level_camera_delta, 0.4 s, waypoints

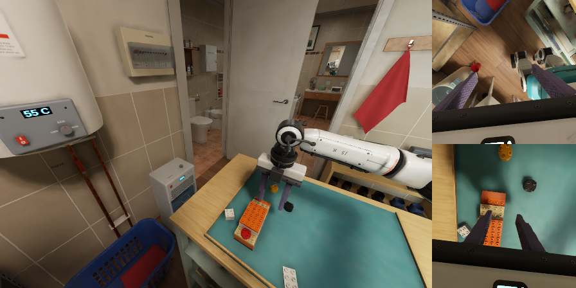R 191 414 346, 0 100 0, 81 0 -59, 56. L -330 176 -37, 0 100 0, 94 0 34, 128. Base. Head -20 29. Camera 500, 0 48 88, 100 0 0

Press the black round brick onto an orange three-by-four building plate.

R579525524501507500486 L500500500 B500500500 E501500
